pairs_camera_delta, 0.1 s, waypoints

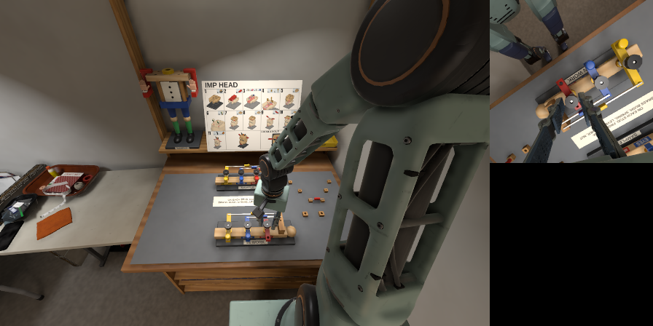R 80 209 664, 1 73 68, -95 -20 22, 33. Base. Camera 1587, 0 -73 -68

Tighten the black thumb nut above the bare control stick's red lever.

position x=+0 y=+0 z=+0 rotation rx=+0.1 ry=+0.2 rz=+0.2 grip=-33 | base forward=+0 left=+0 turn_left=+0.0
